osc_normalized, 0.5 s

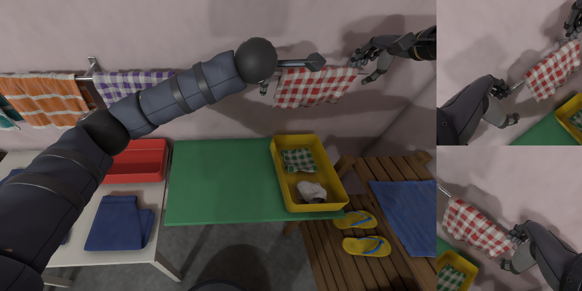R 640 -398 1235, 29 4 -96, 95 15 29, 46, tips 15 17 124, 21 77 125, 4 77 125, -13 78 122, -28 80 109. L 611 -126 1222, 34 -18 -92, -92 13 -37, 46, tips 15 -16 124, 21 -77 125, 4 -77 126, -12 -77 121, -27 -80 110. Base. Head 0 50. Camera 127 0 1528, 64 0 -77, 0 -100 0

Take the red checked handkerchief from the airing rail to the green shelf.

[0.201, -0.005, 0.084, 0.000, 0.000, 0.000, 0.05, 0.000, 0.000, 0.000, 0.000, 0.000, 0.000, 0.000, 0.000, 0.000, 0.000, 0.000, 0.000, 0.000, 0.000, 0.000, 0.263, -0.402, 0.134, -0.033, -0.031, 0.125, 0.04, 0.000, 0.000, 0.000, 0.000, 0.000, 0.000, 0.000, 0.000, 0.000, 0.000, 0.000, 0.000, 0.000, 0.000, 0.000, 0.000, 0.000, 0.000, 0.000, 0.000]
